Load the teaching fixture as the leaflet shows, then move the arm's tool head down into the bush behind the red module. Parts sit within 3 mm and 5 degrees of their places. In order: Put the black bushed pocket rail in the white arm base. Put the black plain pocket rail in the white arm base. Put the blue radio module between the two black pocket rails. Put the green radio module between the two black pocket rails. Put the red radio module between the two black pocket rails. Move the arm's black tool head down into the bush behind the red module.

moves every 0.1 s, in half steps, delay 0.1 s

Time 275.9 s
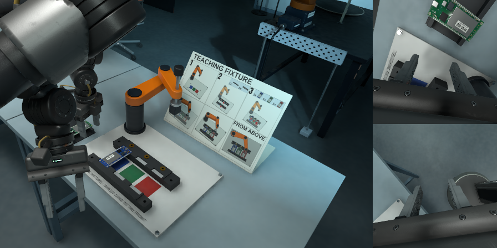C538 R451632340517586453406500467050e473528346 L432670449500600500540500592062e406573496

L449500542500390500500e440498534
L449500542500390500500
L453506540500396500500
L456514535499404502500
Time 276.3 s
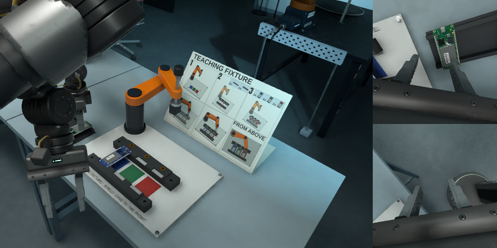C538 R451632340517586453406500467050e473528345 L422670458500600500465500594062e392574503

L467524526500428503500
L481534513502460501500
L495530504
L500516500500498500500
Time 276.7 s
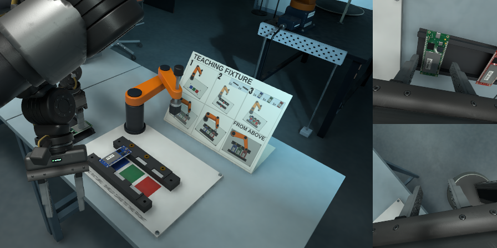C538 R451632341517586453406500467050e473528345 L415675463500600500424499565062e384577506

hold
hold
L498500499
L500502500
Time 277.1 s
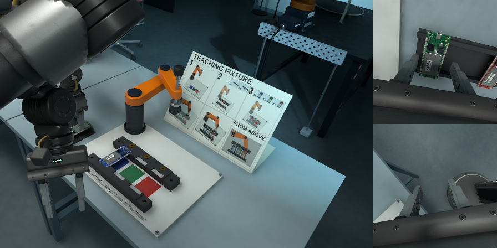C538 R451632340517586453406500467050e473528345 L415676463500600500423500564062e383579506

L504516498
L507530497498502499500e508514496
L507538497
L503534500
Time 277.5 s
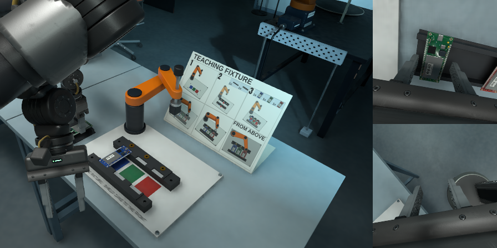C538 R451632340517586453406500467050e473528345 L416680463500600500424500565062e384581506

L500522500
L500508500
hold
L498500499500500500470
hold
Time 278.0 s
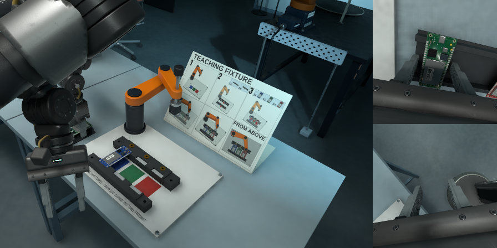C538 R451632340517586453406500467050e473528345 L416684463500600500424500565062e385583505

L500500500
hold
hold
hold
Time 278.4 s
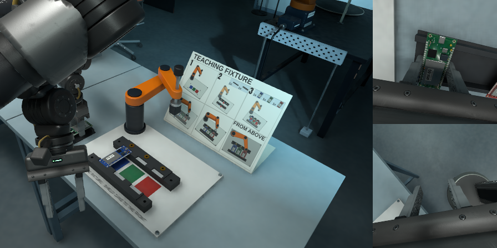C538 R451632340517586453406500467050e473528345 L416684463500600500424500565044e385583505

L500498500
L500490500
L500480500
L500468500
L500458500
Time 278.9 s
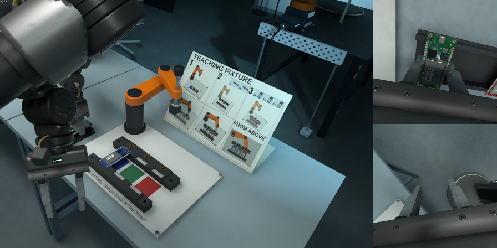C538 R451632340517586453406500467050e473528345 L416683463500600499424500565044e385582506

L500460500
L500472497
L498486499
hold
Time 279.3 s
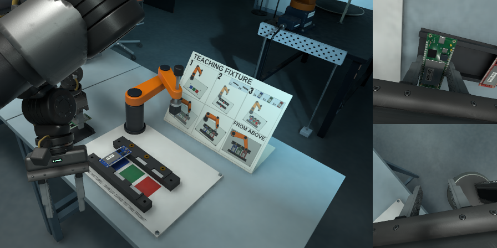C538 R451632340517586453406500467050e473528345 L416675463500600500424500565044e384578506

hold
hold
L505488496500506500500
L512480489500518500500
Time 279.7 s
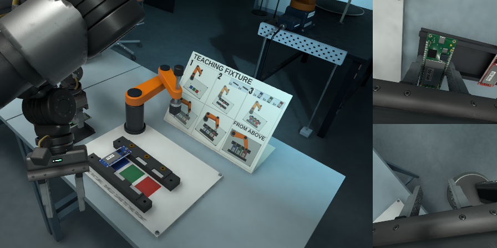C538 R451632340517586453406500467050e473528345 L416675463500600499424500565044e383578506

L530480475500546500500
L545490463500572500500e563486476
L558494452500592500500
L564496447500600500500
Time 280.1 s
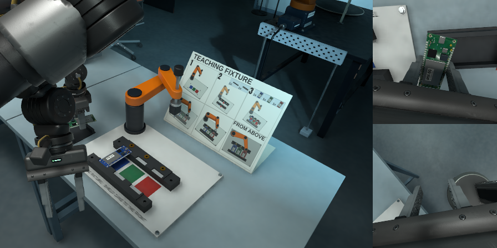C538 R451632340517586453406500467050e473528345 L423672458500600499452500588044e391575504

L563496444500604500500
L565496445498604499500
L565494445499604497500e573492451
L563496444501604498500e574486447
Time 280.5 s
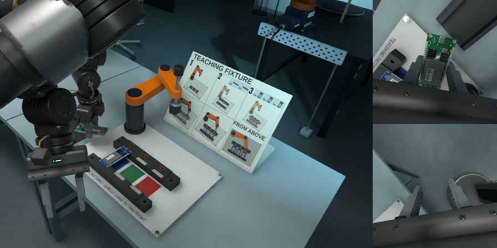C538 R451632340517586453406500467050e473528345 L436671447499600499522501597044e407574495

L564494442500604500500e572484438
L564496442500604500500e565490438
L567496442500604500500e561488440
L564494442498604499500e556484437
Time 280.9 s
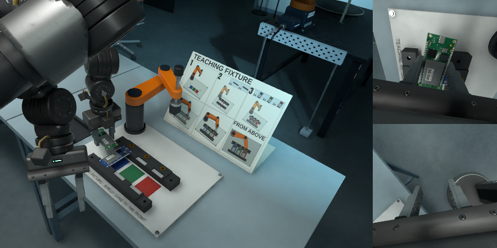C538 R451632340517586453406500467050e473528345 L449670436499600500582501558044e421572483

L563494444498604499500
L563496444500606500500
L564496442500606500500
L563496444501602498500
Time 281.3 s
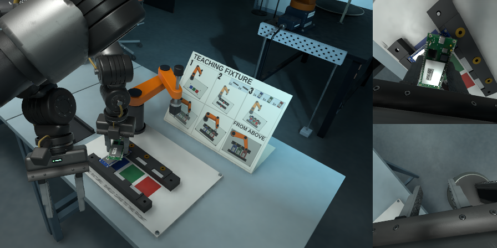C538 R451632340517586453406500467050e473528346 L460669426499600500600501498044e432569470

L555506453500586497500
L542518464498568499500
L523528482500540500500
L507530493
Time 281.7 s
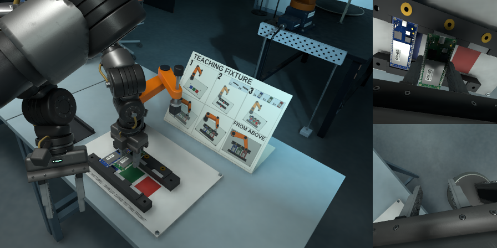C538 R451632340517586453406500467050e473528346 L472671416500600500578500438044e440568457

L500528500
L499524502
hold
hold
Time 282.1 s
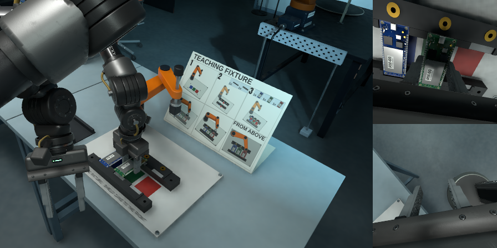C538 R451632340517586453406500467050e473528346 L472677415500600500576500435044e441572454

hold
L499506494493500495500
L500512490488500489500
L500514493
L501510498495502497500
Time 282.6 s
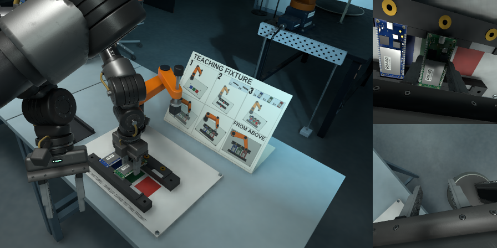C538 R451632340517587453406500467050e473528346 L472678414503600497576496435044e440574457

L502506504
L503504507500500500500
L500504510
L496502509504500501500
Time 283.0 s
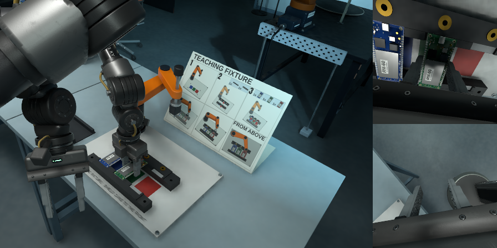C538 R451632340517586453406500467050e473528346 L473680415504600495576493435044e439575459

L494506508508500506500
L498506503511500508500
L498506503
L499502502503500502500
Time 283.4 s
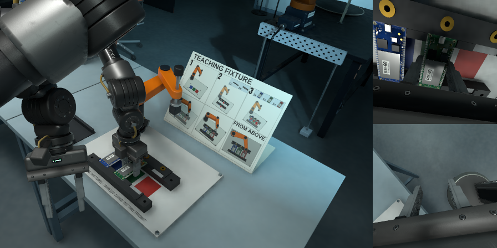C538 R451632340517586453406500467050e473528346 L472680415503600498576496435044e441575456

hold
L499502502
hold
L499502502502500501516
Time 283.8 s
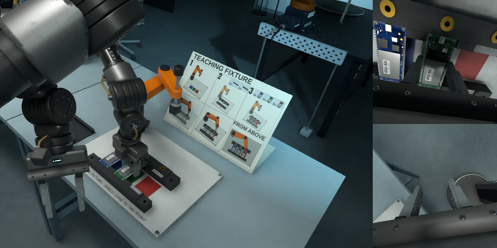C538 R451632340517586453406500467050e473528346 L472680416501600500576499435044e441575455

hold
hold
hold
hold
